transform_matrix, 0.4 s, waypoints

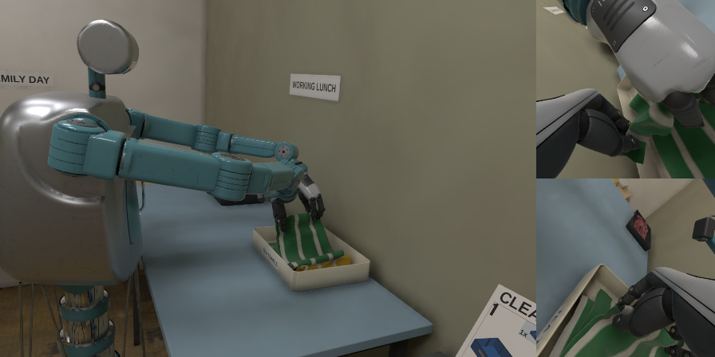R 565 88 94, 18 2 -98, 2 100 2, 0, tips 15 37 125, 23 51 125, 1 50 126. L 671 101 122, 30 11 -95, -34 94 0, 0, tips 15 -36 126, 20 -52 126, 4 -50 126. Base. Camera 234 -1094 551, 22 94 -24, 97 -22 5
right matrix: -0.983 0.016 0.183 0.565 0.019 1.000 0.015 0.088 -0.183 0.018 -0.983 0.094; gripper: 0.000; thumb: 0.015 0.037 0.125; index: 0.023 0.051 0.125; middle: 0.001 0.050 0.126
left matrix: -0.891 -0.345 0.295 0.671 -0.327 0.939 0.110 0.101 -0.315 0.001 -0.949 0.122; gripper: 0.000; thumb: 0.015 -0.036 0.126; index: 0.020 -0.052 0.126; middle: 0.004 -0.050 0.126
base: 0.000 0.000 0.000

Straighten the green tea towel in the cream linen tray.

right matrix: -0.979 0.015 0.205 0.565 0.015 1.000 -0.003 0.082 -0.205 0.000 -0.979 0.129; thumb: 0.018 0.064 0.113; index: 0.020 0.036 0.118; middle: 0.005 0.038 0.120
left matrix: -0.888 -0.344 0.306 0.671 -0.326 0.939 0.110 0.097 -0.325 -0.002 -0.946 0.141; thumb: 0.019 -0.068 0.112; index: 0.019 -0.031 0.116; middle: 0.005 -0.040 0.120
